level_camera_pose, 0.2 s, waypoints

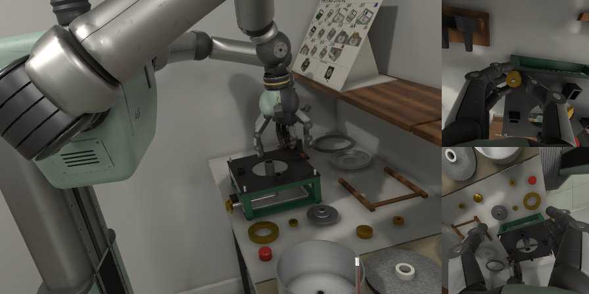R 96 355 802, 0 100 0, -100 0 8, 99, tips 0 -59 145, 23 58 147, 0 58 147, -23 58 147. L 165 527 1191, 0 100 0, 23 0 -97, 22, tips 0 18 144, 23 -12 145, 0 -22 147, -23 -12 145. Base. Camera 1448, -7 38 92, 99 17 0
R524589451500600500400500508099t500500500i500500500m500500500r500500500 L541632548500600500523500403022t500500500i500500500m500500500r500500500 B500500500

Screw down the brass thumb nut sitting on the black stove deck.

R524589451500600500400500508100 L541632548500600500519500402008t500496499m500510497r500499500 B500499500
